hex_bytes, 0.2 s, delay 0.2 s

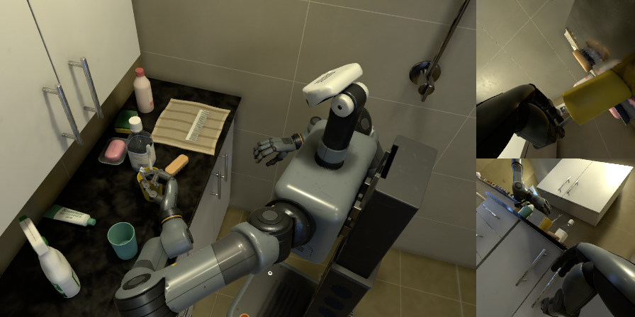R 153 1132 967, -65 74 -18, -71 -67 -20, 49, tips 17 14 123, 27 79 125, 6 80 125, -16 80 121. L -228 910 690, -85 -5 52, -52 21 -83, 2, tips 17 -36 123, 24 -54 125, 6 -54 124, -13 -40 64. Base. Camera 1893, 4 76 65, 100 -5 0

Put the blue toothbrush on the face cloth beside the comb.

8008008008008008007B88008008008008008008008008008008008006E57E4800800800800FFF8008008008008008008008008008008007EF800800800
